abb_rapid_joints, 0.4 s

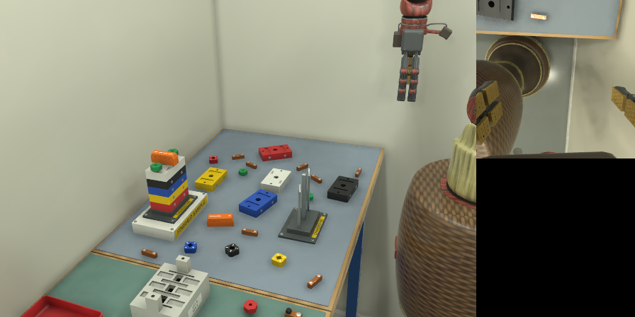R joints 62 -15 28 118 0 49 -62, 207 -330 251, 0 0 -100, 0 -100 0, 132. Torso joints 273. Camera 244 1006 705, 29 -84 -45, -95 -30 -5
MoveAbsJ [61.9,-15.0,28.2,117.7,0.0,49.1,-61.9], vmax, fine, tool0;
g_MoveTo 132.0;
Set_torso [273.2];

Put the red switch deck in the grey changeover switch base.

MoveAbsJ [53.3,-7.7,29.8,112.0,-0.3,46.0,-57.1], vmax, fine, tool0;
g_MoveTo 91.9;
